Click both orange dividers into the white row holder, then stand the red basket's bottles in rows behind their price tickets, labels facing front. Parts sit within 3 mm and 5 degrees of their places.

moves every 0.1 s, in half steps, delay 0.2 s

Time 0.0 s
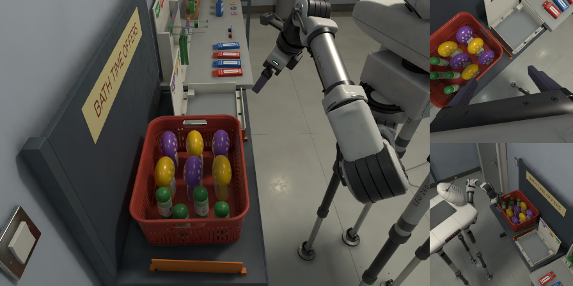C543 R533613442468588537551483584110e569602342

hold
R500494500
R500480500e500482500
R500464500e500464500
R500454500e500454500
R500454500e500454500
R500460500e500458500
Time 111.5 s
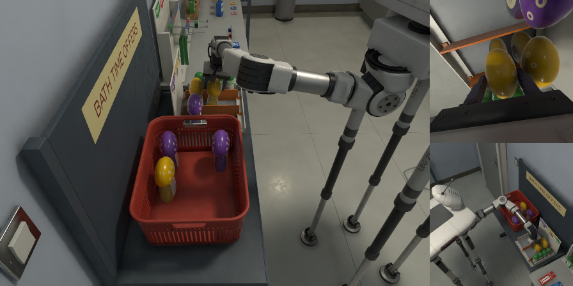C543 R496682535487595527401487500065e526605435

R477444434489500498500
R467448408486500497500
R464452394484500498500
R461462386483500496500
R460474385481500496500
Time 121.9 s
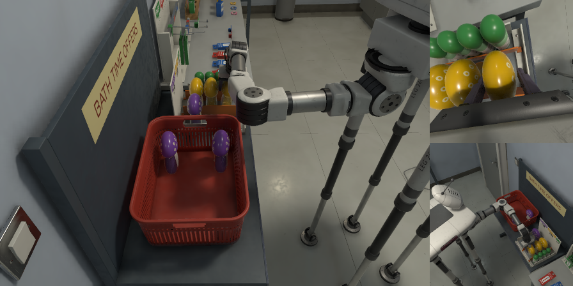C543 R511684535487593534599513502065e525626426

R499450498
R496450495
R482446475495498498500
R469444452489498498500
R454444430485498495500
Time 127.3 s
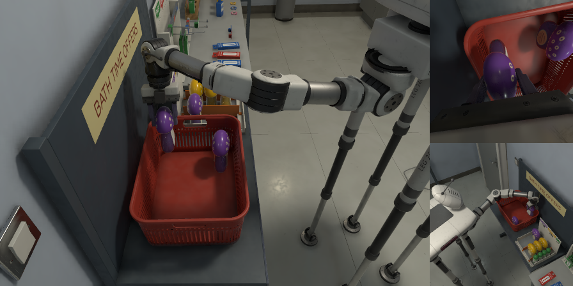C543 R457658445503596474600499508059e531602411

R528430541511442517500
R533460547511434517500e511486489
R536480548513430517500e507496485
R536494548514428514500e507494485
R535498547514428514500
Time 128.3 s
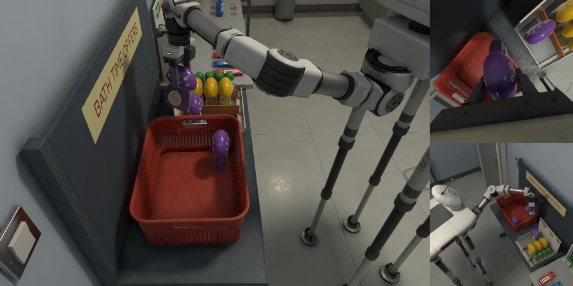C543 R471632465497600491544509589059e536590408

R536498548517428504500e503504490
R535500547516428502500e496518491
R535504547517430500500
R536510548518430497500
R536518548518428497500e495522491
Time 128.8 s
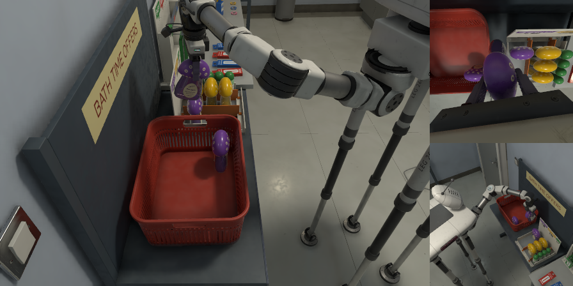C543 R481632480494600504473494596059e537590405

R535530547519428495500e488534492
R533546547521430492500
R533560547520430490500
R536574548520432490500
R533586543518438491500
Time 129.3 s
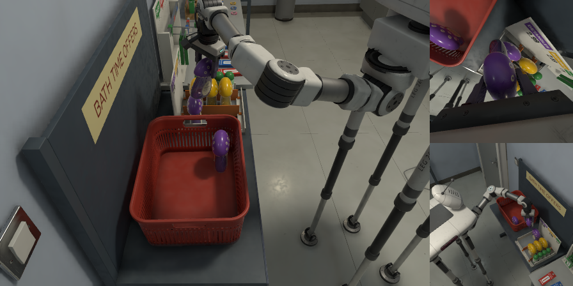C543 R490639493490598517420483557059e535595403

R529590536515444490500
R521574528514458491500
R516550520511472494500e497508503
R508524510505486496500
hold
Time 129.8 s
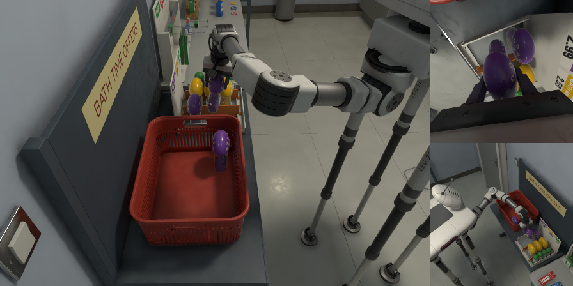C543 R498661504488596526401486506059e533601403

R500498500500498500500
hold
hold
R496516500
R491538499
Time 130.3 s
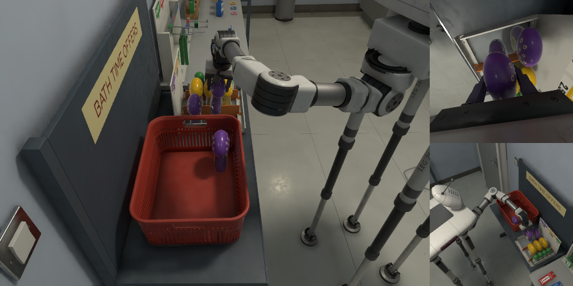C543 R499664505487595527401487499059e533601404

R489554498
R487560499
R487556501
R489550500
R491536499
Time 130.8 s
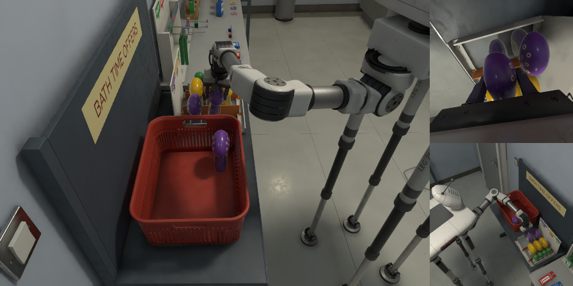C543 R497675505487595527401487499059e532606404

R495526498
R497512499
hold
R500498500
hold
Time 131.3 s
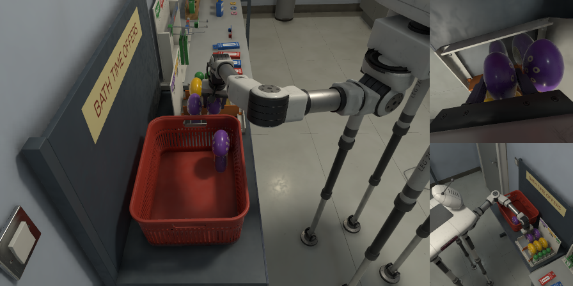C543 R495684505487595527401487499059e531611405

R500500500500500500510
R500500500500500500506
hold
hold
hold
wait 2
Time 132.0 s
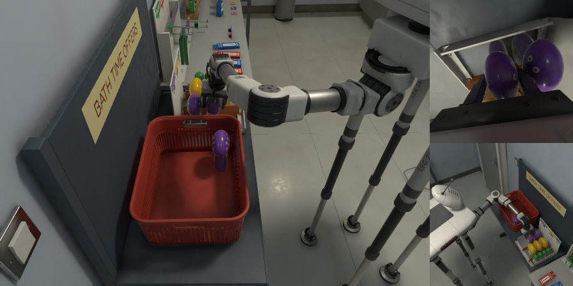C543 R495684505487595527401487499065e530611405

hold
R500480500
R500460500
R500448500
R502446495500502500500
R503438473497502499500
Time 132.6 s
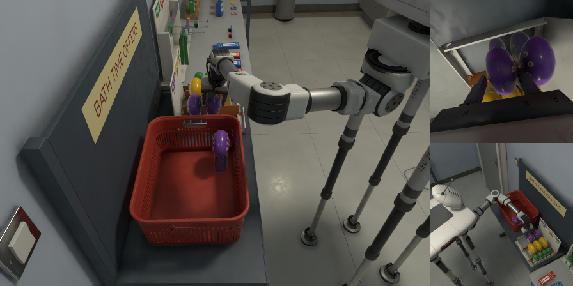C543 R495678505487595527401487499065e531609405

R505430447497502497500
R507432418496504495500
R509446400495504493500
R510468387495504493500e549496421
R512488380495506493500
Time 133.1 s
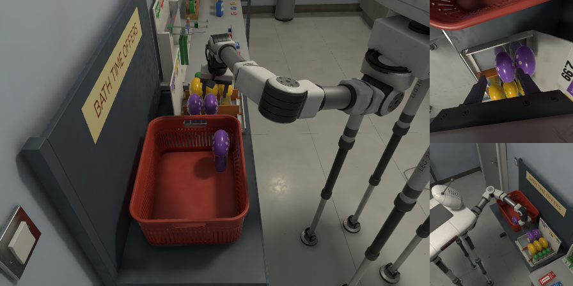C543 R496663494489596525401489501065e537601397

R511504376495506491500
R511510378493506492500
R512518384493504492500
R511526395495504493500
R508526420496504495500
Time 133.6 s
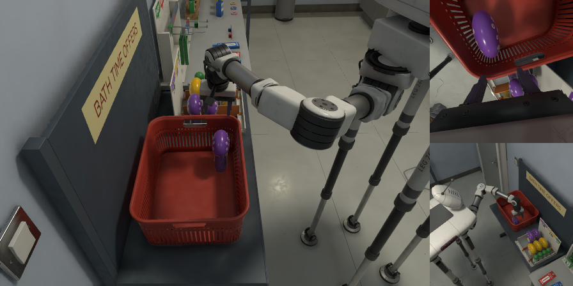C543 R500660460497598521400496507065e552601376

R505522445496502495500
R502512471
hold
hold
hold
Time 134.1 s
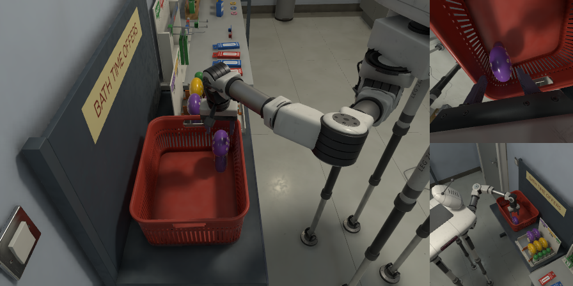C543 R501665444501598518400500509065e561604367

R500518504500498500505e496514500
R501536508e493522498
R504548509500496500500e490524502
R502552510
R502554512
R502548510
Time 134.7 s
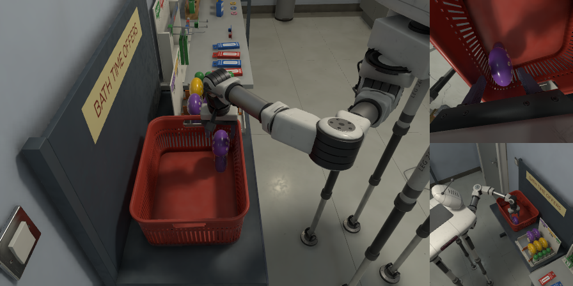C543 R502671445501598518400500507070e560607367

R500540506
R500530506
R500516504
hold
hold
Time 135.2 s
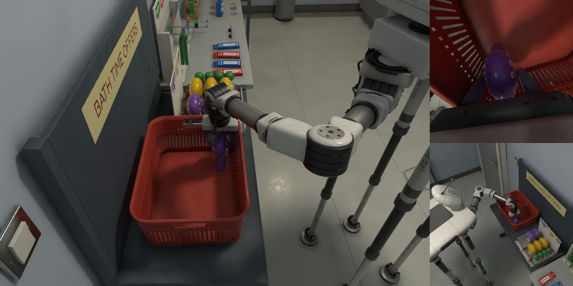C543 R502683447501598518400500506070e557613368

hold
R500500500500500500487
hold
hold
hold
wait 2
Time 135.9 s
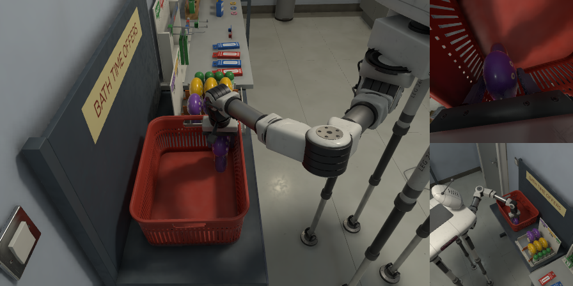C543 R502684448501598518400500506061e557613368

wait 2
R500474500500500500494
R500446500
R500416500
R500396500
R500386500
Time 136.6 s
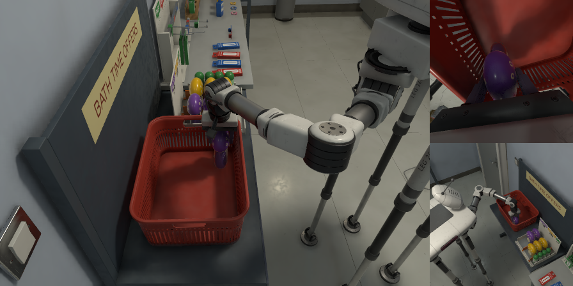C543 R502677448501598518400500506060e558610368

R503384501501504502500e511454506
R509388512498518505500e506458511
R517398523497534508500
R526426535495550508500
R532456539494562511500
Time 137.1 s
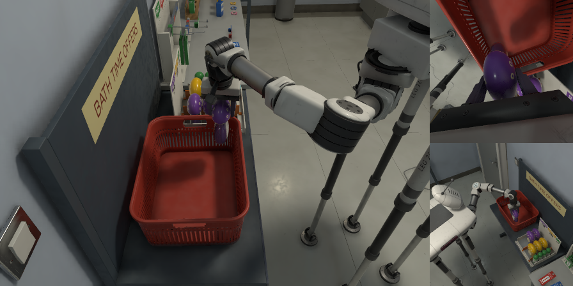C543 R503650448500598517401498512059e560597369

R534482545492568512500
R533494543492568512500
R532498544491568510500
R529500542491568510500
R523498545490568508500e465508532
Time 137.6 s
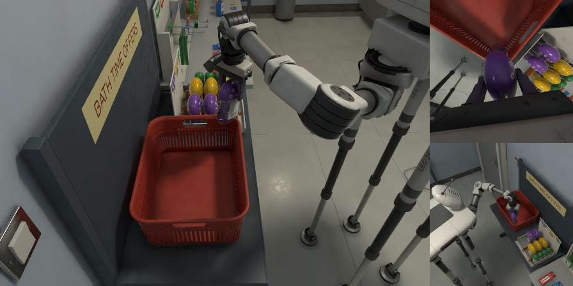C543 R512639460498599510427491568059e556593375

R519498544489568506500
R513500544489568506500
R508500544489568506500
R504498544489568504500
R499498543488568502500
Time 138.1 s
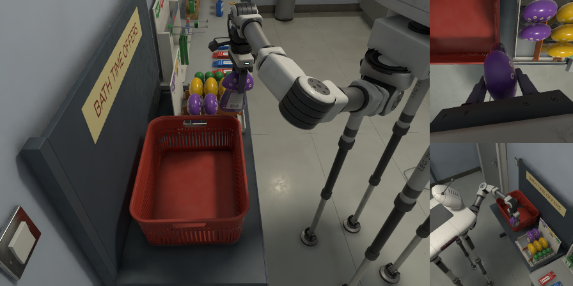C543 R517639472495600503482497598059e547594384

R493498543488568502500
R490500542488568502500
R490506542487568501500
R491514544487568499500
R492524546486568497500e469522554
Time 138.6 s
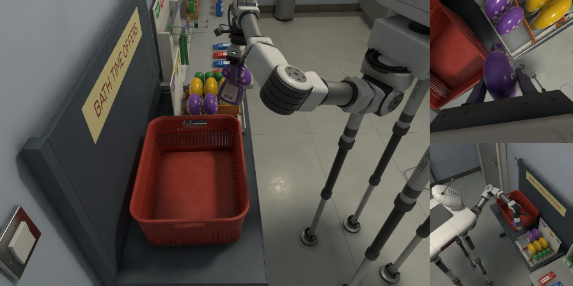C543 R516639482492600496539507592059e538595398

R495532543486568497500
R499544543486568497500
R501552542486568497500e487498550
R503562542485566495500e489496549
R504568539485562495500
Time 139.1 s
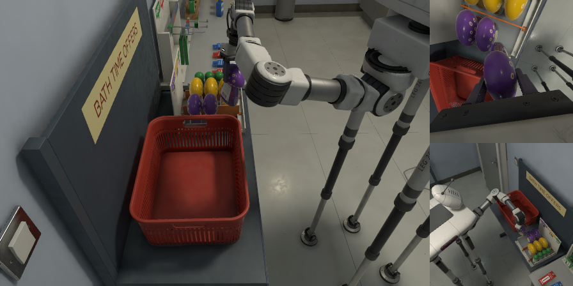C543 R514649495490599488589515544059e531600412

R508560531489550494500
R506544521492534495500
R502522510497516497500
R501506504500506500500
hold
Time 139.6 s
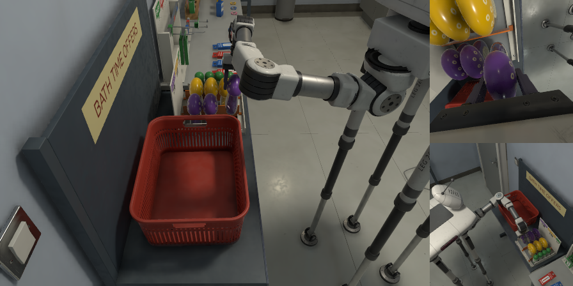C543 R515664504487598482599513499059e527603424

hold
R496516500
R492538501
R489554500
R487560501
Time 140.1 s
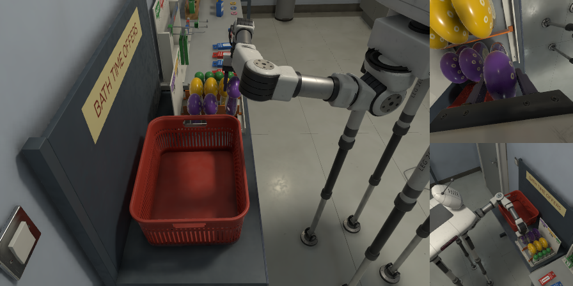C543 R515665504487598483599513498059e527604424

R487556499
R489548500
R491536499
R494526500
R498512501
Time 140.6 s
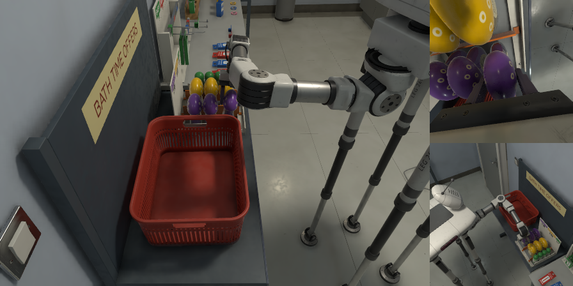C543 R511681504487598483599513498059e525612425

R500502500
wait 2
R500500500500500500510
R500500500498500501506
hold
R500500500500500500500
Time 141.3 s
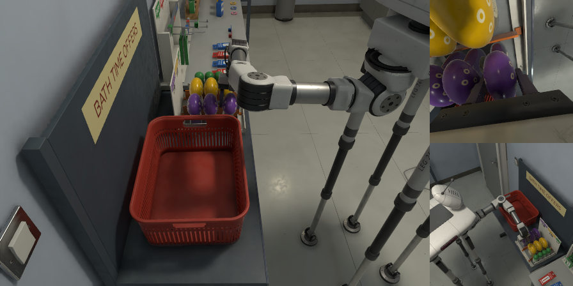C543 R511684504487598483599513498059e525614425

hold
hold
hold
hold
R500482500
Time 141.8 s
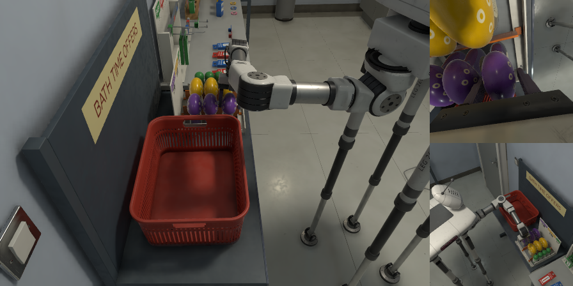C543 R511684504487598482599513498065e525613425

R500464500
R500454500
R504452499
R515442494
R530432489
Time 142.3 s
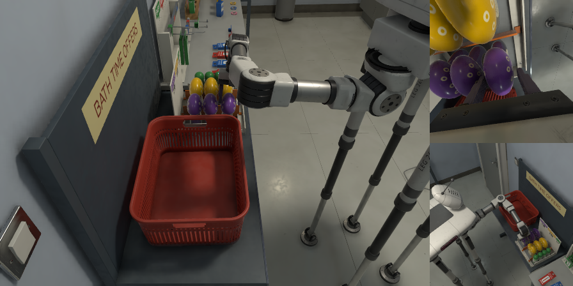C543 R511678504487598482599513498065e526610425

R549422481
R560416477
R562418476
R558426478e515466484
R545444483
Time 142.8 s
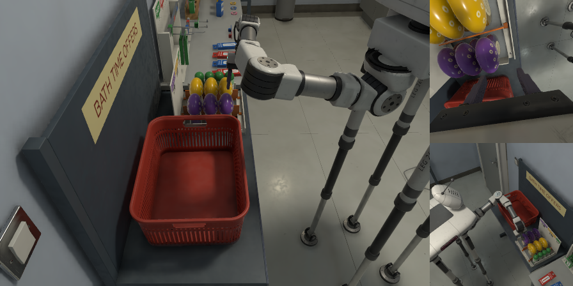C543 R519661501487598483599513498065e529600420

R530462489
R515480494
hold
hold
R500500500
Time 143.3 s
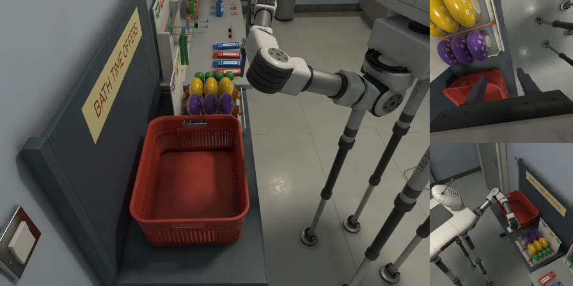C543 R531646496487598483599513498065e532593417

hold
hold
hold
hold
hold
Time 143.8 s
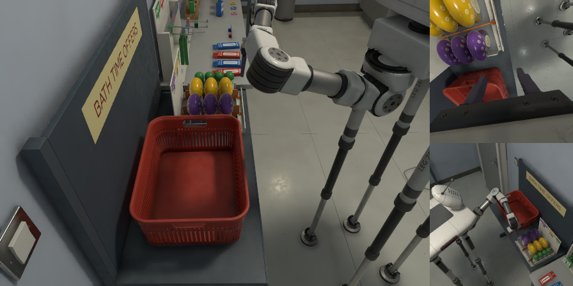C543 R531645496487598483599513498065e532593417

hold
hold
hold
hold
hold
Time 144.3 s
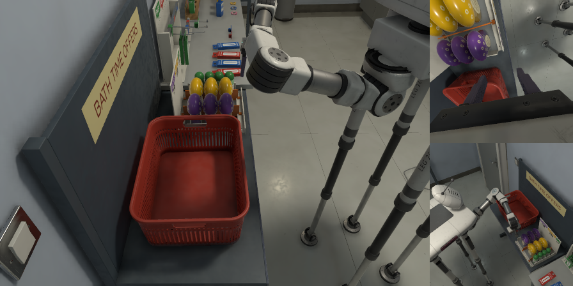C543 R531645496487598483599513498065e532593417

done
